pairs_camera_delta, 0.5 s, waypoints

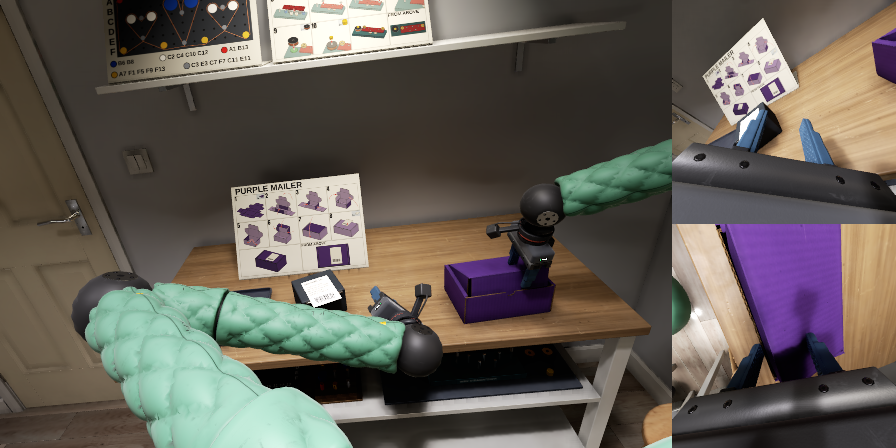R 441 114 899, 10 73 68, -9 -67 73, 60. L 110 170 852, -15 -24 96, 76 59 26, 46. Base. Camera 675, -11 -88 -45

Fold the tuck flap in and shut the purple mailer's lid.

R: position x=+1 y=+18 z=+3 rotation rx=-15.0 ry=+2.0 rz=+0.0 grip=-1 | L: position x=-90 y=+23 z=+4 rotation rx=-11.3 ry=-13.8 rz=+29.5 | base forward=+0 left=+0 turn_left=+0.0
